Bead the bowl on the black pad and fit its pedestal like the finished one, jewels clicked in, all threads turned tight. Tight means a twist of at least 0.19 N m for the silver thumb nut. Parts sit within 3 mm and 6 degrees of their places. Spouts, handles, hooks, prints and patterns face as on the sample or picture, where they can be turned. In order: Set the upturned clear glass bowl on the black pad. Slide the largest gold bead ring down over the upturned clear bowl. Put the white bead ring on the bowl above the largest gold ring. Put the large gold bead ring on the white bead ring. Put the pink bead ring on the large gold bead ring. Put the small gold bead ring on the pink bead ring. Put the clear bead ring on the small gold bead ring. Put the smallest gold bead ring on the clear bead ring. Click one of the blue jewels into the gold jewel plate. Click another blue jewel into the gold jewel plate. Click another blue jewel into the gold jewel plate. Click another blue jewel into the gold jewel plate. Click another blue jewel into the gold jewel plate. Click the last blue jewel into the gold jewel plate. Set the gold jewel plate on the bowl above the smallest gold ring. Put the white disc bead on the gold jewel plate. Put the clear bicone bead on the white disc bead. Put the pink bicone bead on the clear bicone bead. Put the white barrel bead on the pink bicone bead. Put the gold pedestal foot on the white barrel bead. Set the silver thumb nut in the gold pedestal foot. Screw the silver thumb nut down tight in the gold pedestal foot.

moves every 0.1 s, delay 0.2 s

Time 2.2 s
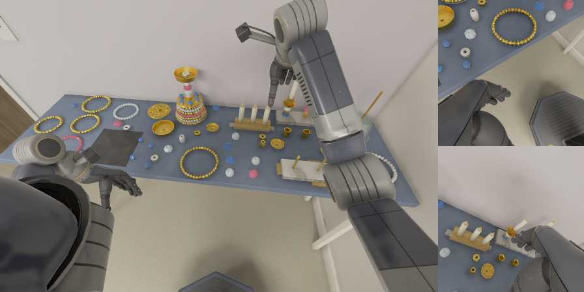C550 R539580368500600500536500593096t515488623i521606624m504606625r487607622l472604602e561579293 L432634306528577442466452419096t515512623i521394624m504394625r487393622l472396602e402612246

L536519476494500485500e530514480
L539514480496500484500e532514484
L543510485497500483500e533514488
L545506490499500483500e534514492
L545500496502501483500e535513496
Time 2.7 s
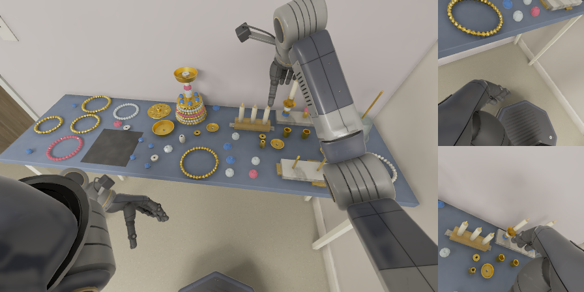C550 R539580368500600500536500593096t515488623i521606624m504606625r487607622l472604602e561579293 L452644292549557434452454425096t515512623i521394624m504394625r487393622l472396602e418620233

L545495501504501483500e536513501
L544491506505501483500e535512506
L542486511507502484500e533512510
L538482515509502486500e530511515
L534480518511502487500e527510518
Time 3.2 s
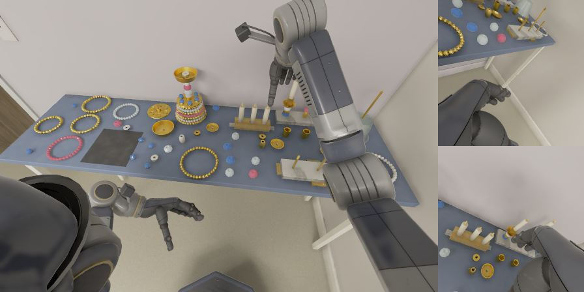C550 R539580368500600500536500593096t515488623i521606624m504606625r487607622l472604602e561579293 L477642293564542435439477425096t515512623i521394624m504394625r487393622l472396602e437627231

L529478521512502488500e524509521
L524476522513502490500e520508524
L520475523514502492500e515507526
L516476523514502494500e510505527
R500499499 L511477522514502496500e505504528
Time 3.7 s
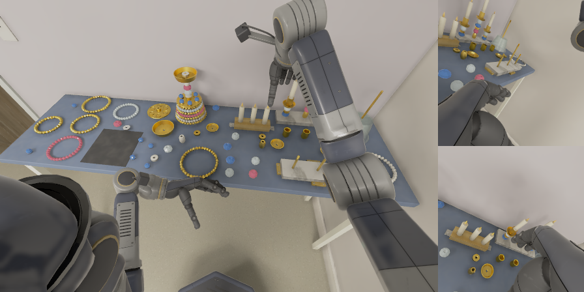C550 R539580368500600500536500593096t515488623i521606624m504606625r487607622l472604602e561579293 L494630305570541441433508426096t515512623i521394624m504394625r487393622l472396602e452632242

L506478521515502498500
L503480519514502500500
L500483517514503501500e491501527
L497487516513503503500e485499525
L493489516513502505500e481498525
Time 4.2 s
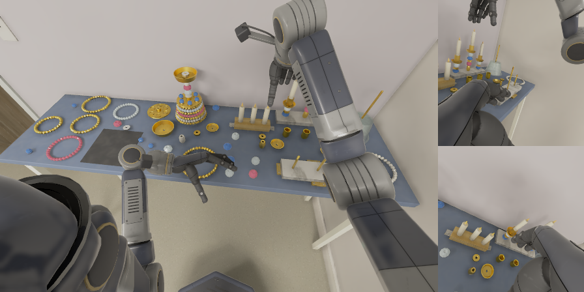C550 R538580368500600500536500593096t515488623i521606624m504606625r487607622l472604602e561579293 L498618317569552450430531435096t515512623i521394624m504394625r487393622l472396602e454634258

L491493512511502506500e480497521
L489496509509503507500e478496518
L487499508508502508500e476495515
L486502506507502508500e476494511
L485505504505502509500e475493508
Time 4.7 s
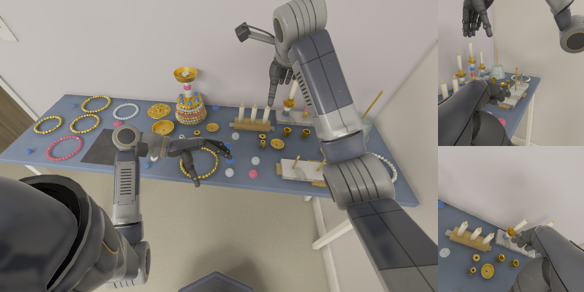C550 R538580368500600500536500593096t515488623i521606624m504606625r487607622l472604602e561579293 L493615326560569460423535446096t515512623i521394624m504394625r487393622l472396602e444633270

L484507503504502509500e474492506
L483509501503501509500e474492503
L482510499502501509500e475492500
L482511497501501509500e476491499
L483512496500501508500e478491497
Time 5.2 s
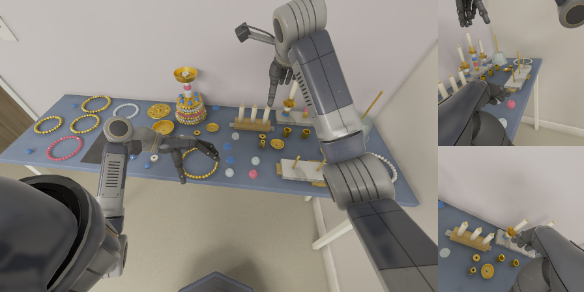C550 R538580368500600500536500593096t515488623i521606624m504606625r487607622l472604602e561579293 L483620328546581464417526451096t515512623i521394624m504394625r487393622l472396602e431629273

L483512495499501507500e479491496
L483511494499501507500e481491495
L484511493499501507500e483492494
L485510493498500506500e484492494
L487509493498500505500e486493494
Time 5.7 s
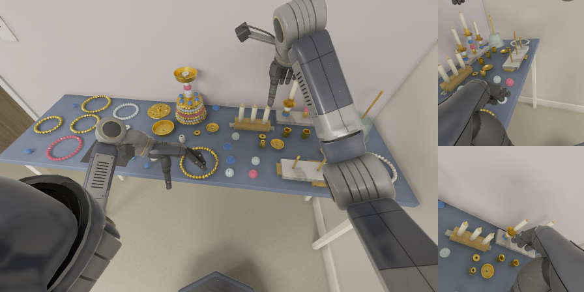C550 R539580368500600500536500593096t515488623i521606624m504606625r487607622l472604602e561579293 L473627326533587463413513453096t515512623i521394624m504394625r487393622l472396602e419625270

L488509493498500505500e488493495
L490508493498500504500e490494495
L492506494498500503500e492495496
L493504495499500503500e494496497
L495503495499500502500e495497498
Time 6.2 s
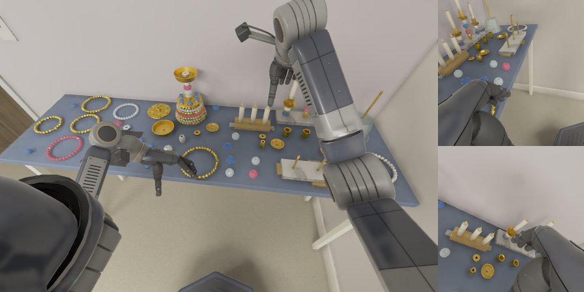C550 R539580368500600500536500593096t515488623i521606624m504606625r487607622l472604602e561579293 L466632323526588459412504452096t515512623i521394624m504394625r487393622l472396602e412621266

L498502496e497498499
hold
L500499499
hold
hold
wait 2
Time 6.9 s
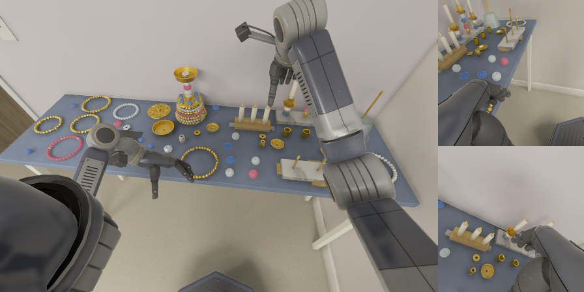C550 R539580368500600500536500593096t515488623i521606624m504606625r487607622l472604602e561579293 L464634322523588458412500452096t515512623i521394624m504394625r487393622l472396602e410620265

L501499498
L501499497
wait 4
R504499498
R509498498
R516498498501501501500e512500498
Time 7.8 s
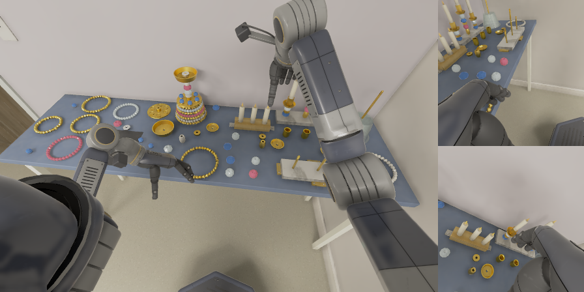C550 R539580368500600500536500593096t515488623i521606624m504606625r487607622l472604602e561579293 L464634321523588458412500452096t515512623i521394624m504394625r487393622l472396602e410620264

R522497497e517500497
R527496496502500500500e521500496
R532496495502500500500e524501494
R537496493502501501500e528501492
R542496491502501501500e532501489
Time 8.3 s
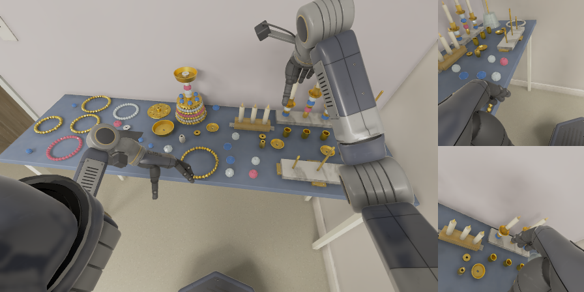C550 R550578368500600502537498593096t515488623i521606624m504606625r487607622l472604602e568579292 L464634321523588458412500452096t515512623i521394624m504394625r487393622l472396602e410620264

R545496488502501500500e534501486
R547496484502501500500e536501482
R549496480502501500500e538501478
R551497476e538502474
R551498472501501499500e537502471
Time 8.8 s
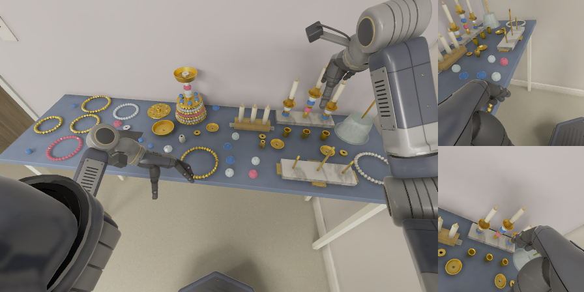C550 R574577362499600506539495592096t515488623i521606624m504606625r487607622l472604602e586580284 L463634321523588458412500452096t515512623i521394624m504394625r487393622l472396602e410620264

R549498469501500499500e537502466
R547499465501500499500e535502462
R545501461501500499500e533501458
R541503457500500498500e529502455
R537504455e525502453
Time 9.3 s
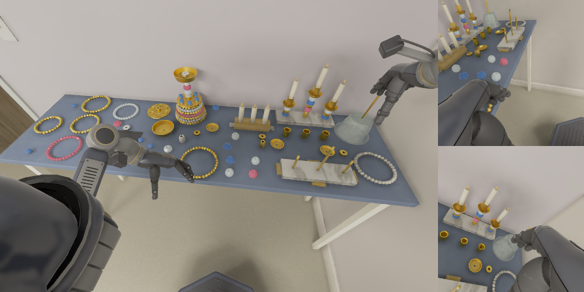C550 R601576345501600508539492592096t515488623i521606624m504606625r487607622l472604602e607581266 L463634321523588458412500452096t515512623i521394624m504394625r487393622l472396602e410620264

R532504454499500499500e521501452
R528505453e517501450
R523507452498499499500e512501451
R518508452e508500450
R513508454498499500500e504501452
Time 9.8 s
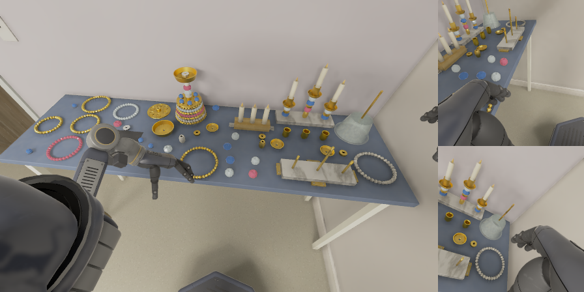C550 R619579320504600508539492592096t515488623i521606624m504606625r487607622l472604602e620583239 L463634321523588458412500452096t515512623i521394624m504394625r487393622l472396602e410620265

R509508456497500501500e500502457
R506508458497500501500e497501458
R503508461498499501500e495499459
R500507465498499501500e493501463
R498506468498500501500e492501468
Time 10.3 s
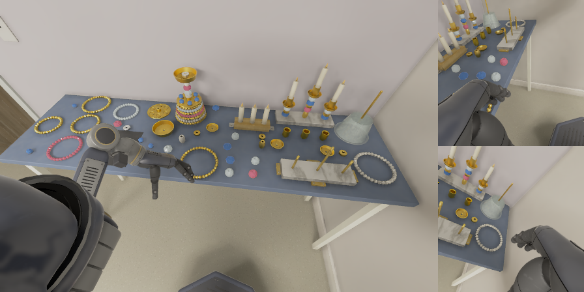C550 R625584295503600504538496592096t515488623i521606624m504606625r487607622l472604602e621584213 L463634322523588458412500452096t515512623i521394624m504394625r487393622l472396602e410620265

R497506472498500501500e492499472
R496506476499499501500e491500476
R496504480499499501500e492500481
R496503484499500501500e493500485
R496503488499500501500e495499490
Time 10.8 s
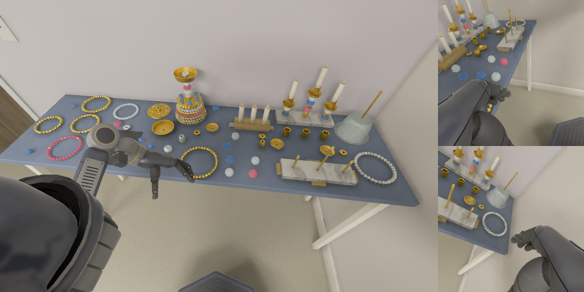C550 R624588280501600501537499593096t515488623i521606624m504606625r487607622l472604602e616585195 L464633322523588458412500452096t515512623i521394624m504394625r487393622l472396602e410620265

R497502493e497500493
R498500496
hold
hold
R500500499
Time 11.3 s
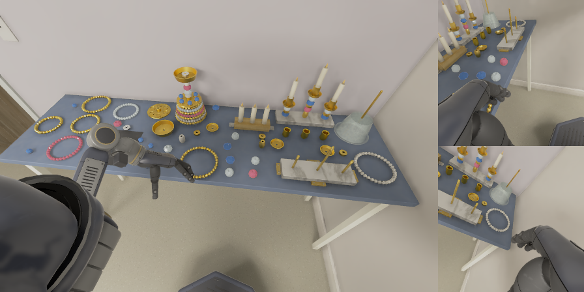C550 R623589275500600500536500593096t515488623i521606624m504606625r487607622l472604602e614585189 L464634322523588458412500452096t515512623i521394624m504394625r487393622l472396602e410620265

hold
Rt500499500i500501500
Rt500494498i500507497m500504498r500502499
Rt500486493i500516491m500512493r500508496l500504497
Rt500481487i500521485m500519487r500514491l499511492
Rt500482486i500517487m500519486r500515489l499515488
Rt499489490i500511489m500513489r500515488l498515486
Rt500495495r500511491
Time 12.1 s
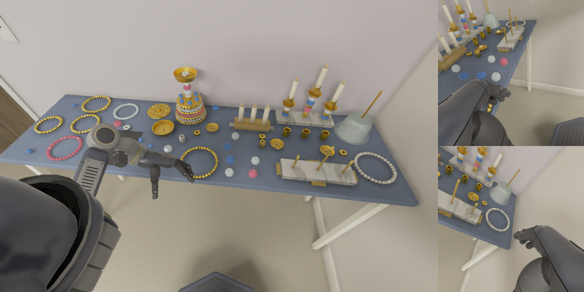C550 R623589275500600500537500593096t515479619i521615620m504614621r487612619l472606601e614585189 L463634322523588458412500452096t515512623i521394624m504394625r487393622l472396602e410620265

Rt500498498m500502498
Rl499504496
B503500503
Rl499504496 B512499511
Rl499503496 B525497523
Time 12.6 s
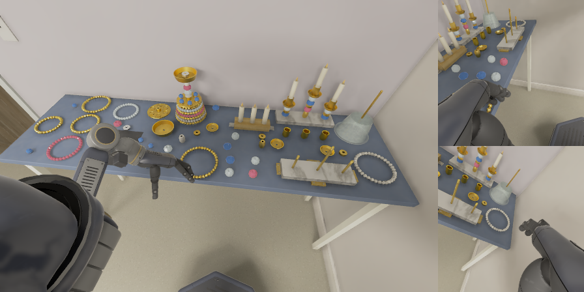C550 R623589275500600500537500593096t515463607i521630607m504630608r487630605l471620589e614585189 L463634322523588458412500452096t515512623i521394624m504394625r487393622l472396602e410620265

R501501504 B537496535
B546496543
Rl500501499 B550496547
B550496546
R497498498500500500500 B545496542
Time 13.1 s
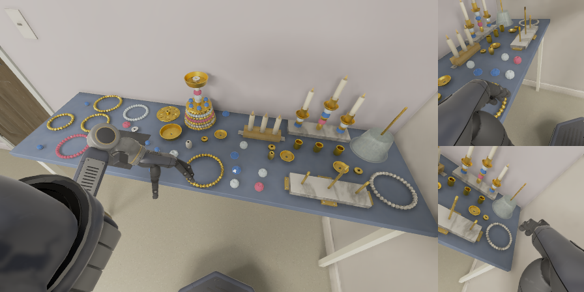C549 R623589276500600500537500593096t515463606i521630607m504630608r487630605l469625584e614585190 L464633322523588458412501452096t515512623i521394624m504394625r487393622l472396602e410620266

B536497534
B524498523
B511499511
hold
hold
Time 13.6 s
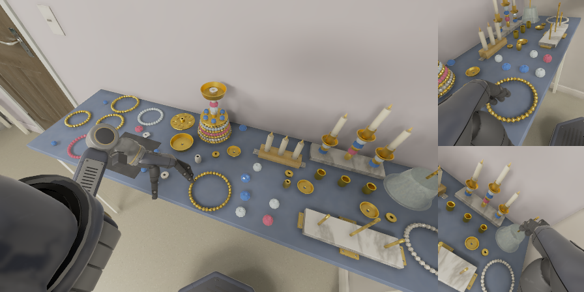C550 R622589274500600499536501593096t515463606i521630607m504630608r487630605l469625583e613585187 L463634321523588458412500452096t515512623i521394624m504394625r487393622l472396602e409620263

hold
R501501503
hold
hold
hold
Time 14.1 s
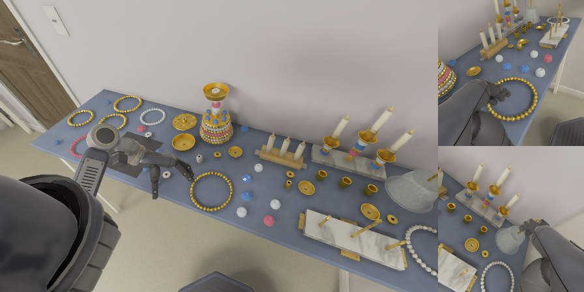C550 R623589276500600500537500593096t515463606i521630607m504630608r487630605l469625583e614585190 L464633322523588458412501452096t515512623i521394624m504394625r487393622l472396602e410620266

hold
R510506504502503503500t500505505i500492506m500493506r500494506l502494507
R522515512504506506500t500512509i500487510m500488510r500488510l503490511
R531521517506508508500t500512509i500487510m500488510r500488510l502490511
R536524519507509509500t500510506i500489508m500488508r500487509l501489509 L500500500
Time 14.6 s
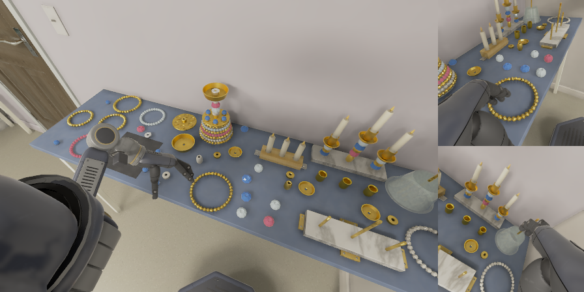C550 R625590276498600501538500592096t515464607i521629608m504629609r487629606l470624585e614586190 L464633322523588458412500452096t515512623i521394624m504394625r487393622l472396602e410620265

R538526521508510509500t500506503i500489507m500488507r500489507l500490508e498515513
R537525523508511509500t500504502i500495503m500495503r500494504l500495503
R535524526508511509500t500504503i500495503m500496503r500496502l500497503
R534523530508511509500t500505503
R532522533508511510500t500505503i500498501m500499501
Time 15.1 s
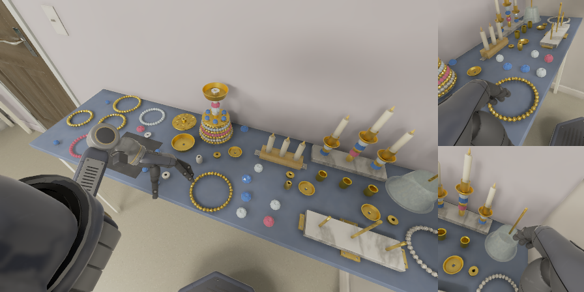C550 R644603288482597515554497584096t515479617i521610622m504611623r487611620l472608600e612594197 L463633322523588458412500452096t515512623i521394624m504394625r487393622l472396602e409620265

R529520535508511510500t500511503i500490503m500494501e505502527
R528519537508511509500t500503501i500499500m500499500e505500529
R526519538508510509500t500511503i500495502m500496501e505499532
R520520538507509508500t500496500i500505499m500502500
R512520536506508506500
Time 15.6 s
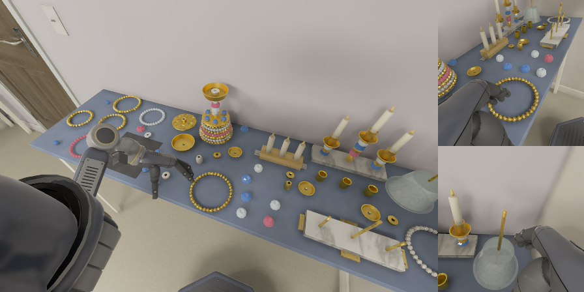C550 R661616308468589534571498571096t515489622i521603624m504606624r487609620l472607601e615597212 L463634322523588458412500452096t515512623i521394624m504394625r487393622l472396602e409620265

R500517528504505503500
R491512519
R492505509501501500500
hold
hold
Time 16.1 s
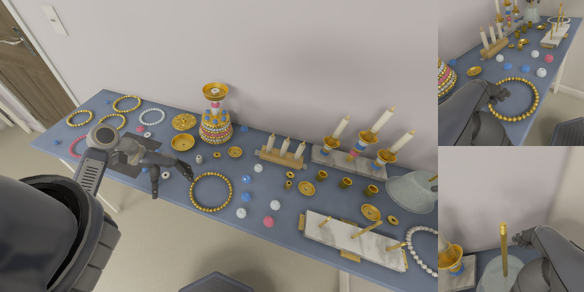C550 R665626325464582544578500563096t515485622i521608623m504608624r487609620l472607601e615599225 L463633321523588458412500452096t515512623i521394624m504394625r487393622l472396602e409620265

hold
R499499500
hold
hold
R498498499
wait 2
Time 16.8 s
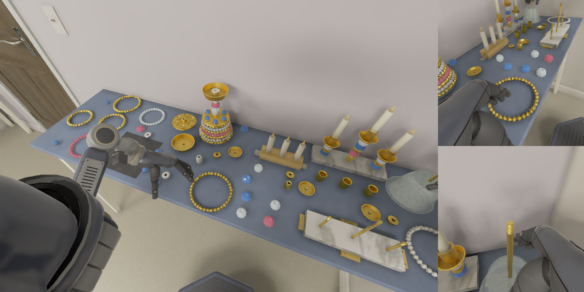C550 R664626326464582545578500562096t515485622i521608623m504608624r487609620l472607601e614599225 L463633321523588458412500452096t515512623i521394624m504394625r487393622l472396602e409620265

hold
R500508500
R500518500
R500521500
R499518500
